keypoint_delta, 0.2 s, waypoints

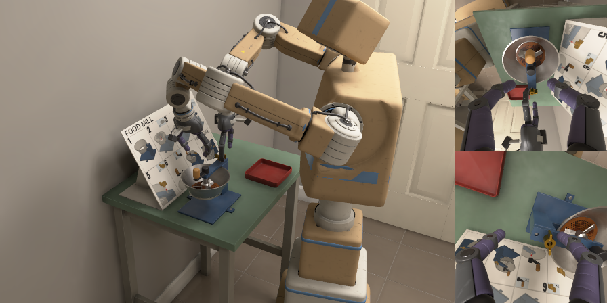R 0 798 1479, -1 100 0, -26 0 -96, 81, tips 0 -49 146, 0 49 147. L -94 714 1326, 17 94 30, -87 0 50, 50, tips 0 34 146, 0 -33 147. Base. Camera 964, 0 48 88, 100 -1 0

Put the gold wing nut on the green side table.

R492501489495501487503501514t500504500i500488500 L500500500504500498496500502t500499501i500500500 B500500500
